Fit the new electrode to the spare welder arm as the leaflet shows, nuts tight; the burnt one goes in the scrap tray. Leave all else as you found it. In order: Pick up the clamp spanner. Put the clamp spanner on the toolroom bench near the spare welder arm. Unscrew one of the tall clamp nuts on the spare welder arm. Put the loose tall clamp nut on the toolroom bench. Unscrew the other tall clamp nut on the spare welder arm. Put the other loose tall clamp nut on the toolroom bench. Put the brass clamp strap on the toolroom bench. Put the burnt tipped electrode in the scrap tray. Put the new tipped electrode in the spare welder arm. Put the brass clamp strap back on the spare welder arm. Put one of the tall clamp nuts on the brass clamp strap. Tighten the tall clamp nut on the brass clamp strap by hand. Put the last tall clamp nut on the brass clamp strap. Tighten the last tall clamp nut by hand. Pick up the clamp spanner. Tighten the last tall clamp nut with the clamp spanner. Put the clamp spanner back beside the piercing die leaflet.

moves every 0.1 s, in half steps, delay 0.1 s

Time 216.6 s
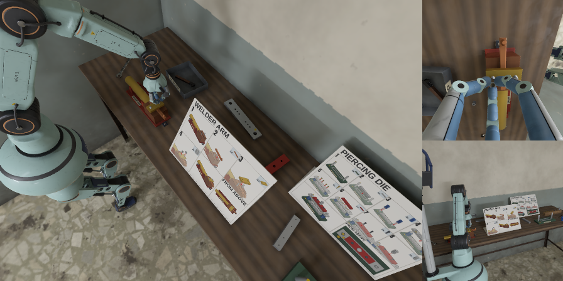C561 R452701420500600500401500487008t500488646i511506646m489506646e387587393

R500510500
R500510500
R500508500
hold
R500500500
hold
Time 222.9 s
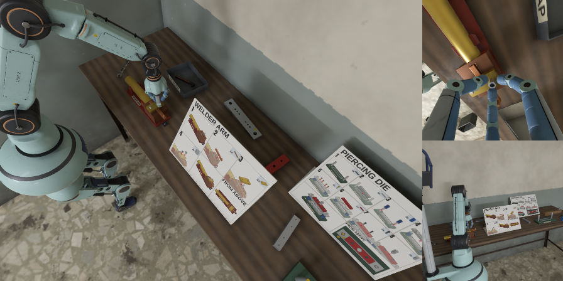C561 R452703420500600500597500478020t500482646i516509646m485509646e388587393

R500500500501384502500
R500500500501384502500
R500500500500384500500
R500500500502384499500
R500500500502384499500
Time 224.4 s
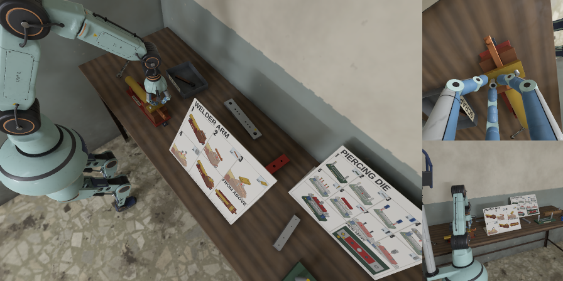C561 R452703420500600500402500522020t500482646i516509646m485509646e388587393

hold
Rt500504500i496498500m504498500
hold
Rt500504500i496498500m504498500
Rt500504500i496498500m504498500
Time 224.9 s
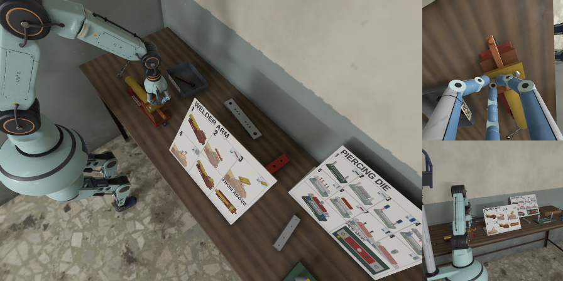C561 R452703420500600500402500520012t500486646i513507647m488507647e388587393

Rt500504500i498499500m502499500
Rt500504501i500500499m500500499
Rt500501499i496498498m504498498
Rt500505497i491495495m509495495
Rt500508495i486492493m514492493
Rt500509495
R500500500500506500500
R500500500500544500500
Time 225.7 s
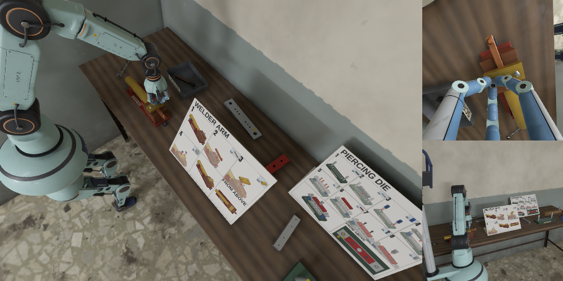C561 R452703420500600500402500522008t500489646i511506646m489506646e388587393

R500500500500588500500
R500500500500610500500i487494493
R500500500500616500500
R500500500498616501500
R500500500498616501500
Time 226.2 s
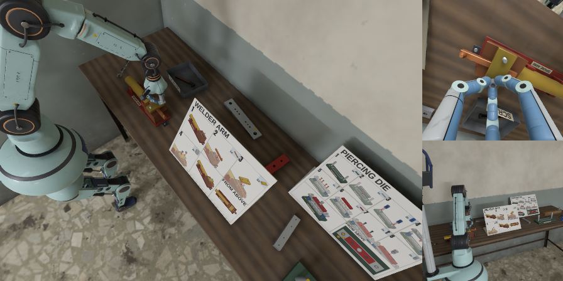C561 R452703420500600500452500587008t500488646i511506646m490506646e388587393

R500500500500618500500
R500498500500618500500
R500498500498616501500
R501500502498616501500
R501500502499618498500
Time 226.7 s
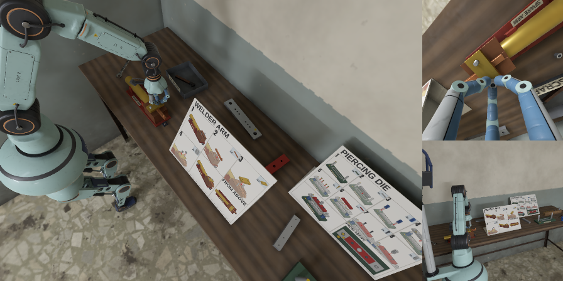C561 R452703420499600500564501577008t500488646i511505646m490506646e389588393

R500498500499618498500
R500498500500618500500
R502500499500618500500
R500498500500616500500
R500498500500618500500
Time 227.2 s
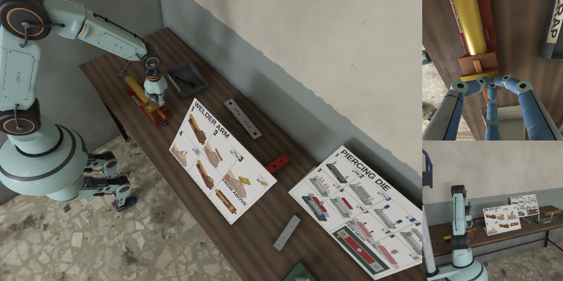C561 R452703420500600500599500488008t500488646i511505646m490505647e389587393

R500500500498616501500
R500498500498616501500
R500498500499616498500
R502498499499618498500
R500498500500616500500
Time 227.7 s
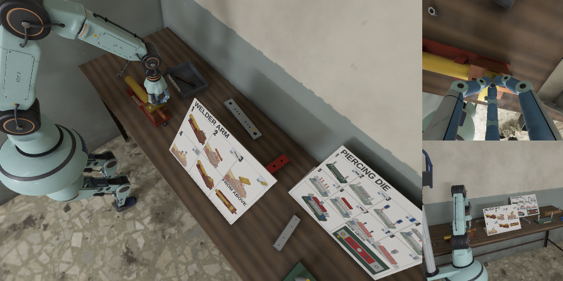C561 R452703420500600500526500403008t500488646i511505646m489505647e388587393

R500498500500618500500
R502498499498616501500
R500498500498610501500
R500498500499572498500i488495494
R500498500499528498500
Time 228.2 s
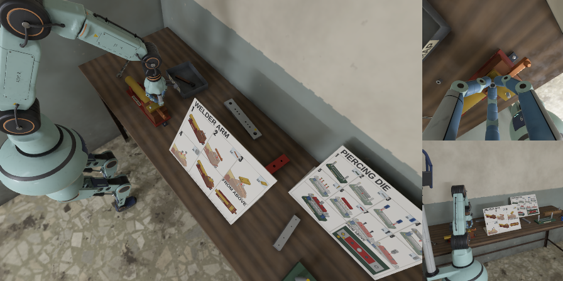C561 R452703420500600500436500423008t500488646i511505646m489506647e388587393

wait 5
R502496499
hold
hold
Rt500507496i490496495m510494494
Rt500503499i496498498m504498498
Rt500499500i501500500m499500500
Rt500497500i503501500m498501500
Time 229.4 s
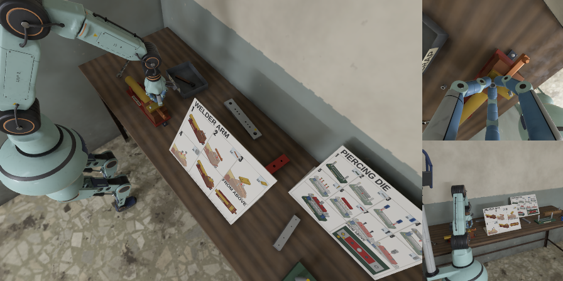C561 R452703420500600500434500425009t500488646i511506647m488506647e388587393

Rt500495500i504502500m496502500
Ri504502500
hold
Ri502501500m499501499
R498500501500494500500t500499500
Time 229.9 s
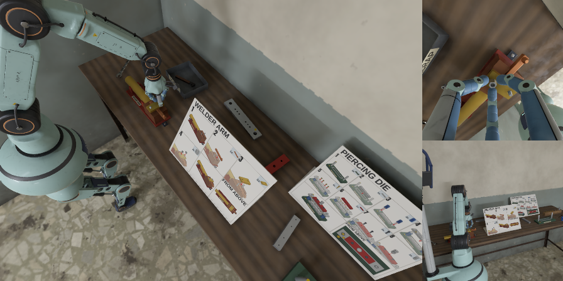C561 R452702420500600500434500425019t500483646i515508647m484508647e388587393

R500500500500456500500
R500500500501412502500
R500502500501388502500
R500500500502384499500
R500500500502384499500
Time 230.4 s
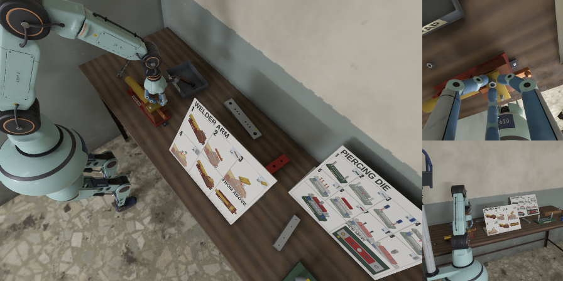C561 R452703420500600500483500401020t500482646i516509647m484509646e388587393

R499500498500384500500
R500500500500384500500
R500500500501384502500
R500500500501384502500
R500500500500384500500
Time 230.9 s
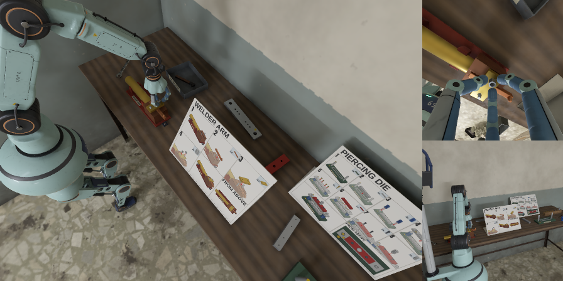C561 R452703420499600500585500448020t500482646i516509647m484509646e388587393

R500500500502384499500
R500500500503384501500
R500500500500384500500
R500500500500382500500
R500500500500382500500
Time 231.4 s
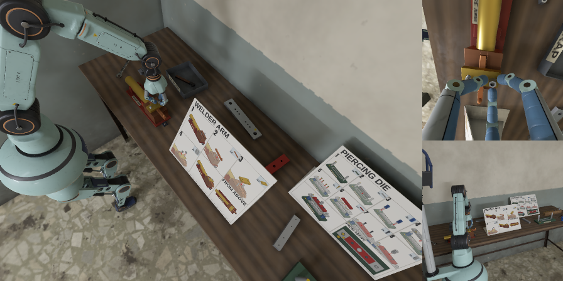C561 R452702420500600500586500552020t500482646i516509647m484509646e388587393

R500500500500384500500
R500500500500384500500
R500500500501382502500
R500500500501382502500
R500500500500382500500
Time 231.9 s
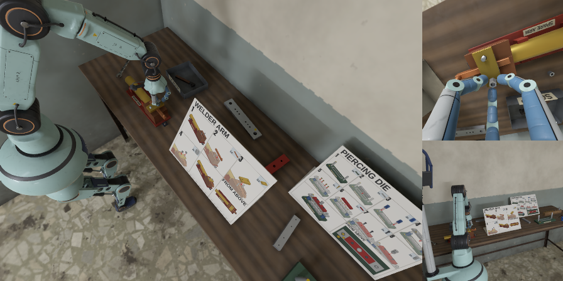C561 R452702420500600500493500600020t500482646i516509647m484509646e388587393

R500500500502386499500
R500500500502384499500
R500500500500382500500
R500500500500388500500
R500500500500428500500
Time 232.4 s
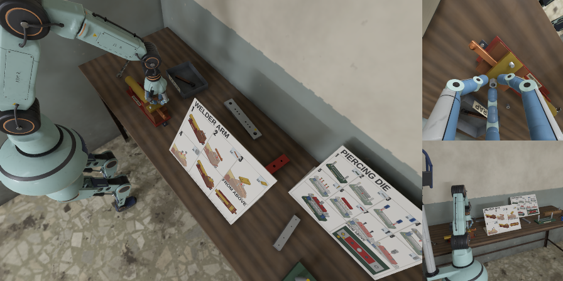C561 R452702420500600500413500550020t500482646i516509647m484509646e388587393

R500500500500472500500
hold
hold
hold
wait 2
R500502500
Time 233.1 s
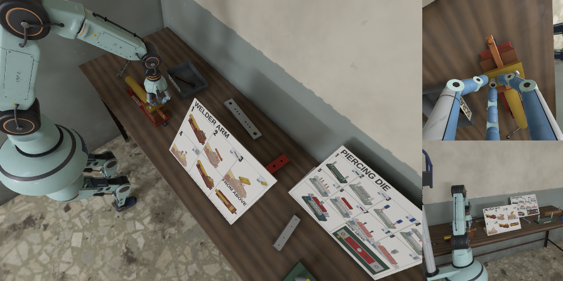C561 R452702420500600500402500520020t500482646i516509647m484509646e388587393

hold
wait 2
Rt500504500i495498499m504498500
hold
Rt500504500i495498500m504498500
Rt500504500i496498500m504498500
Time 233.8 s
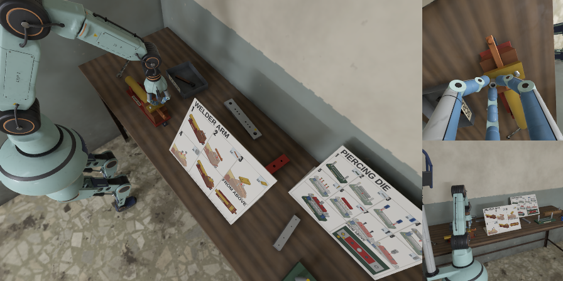C561 R452703420500600500402500520013t500485646i513507646m487507647e388587393

Rt500504500i501500500m504498500
Rt500502500i501500500m501500500
R500500500t500503498i494497497m505497497
Rt500506496i490494495m509495494
R500500500500522500500t500505497i491495496m508495495
R500500500500566500500t500506497i491495496m508495495
R500500500500602500500
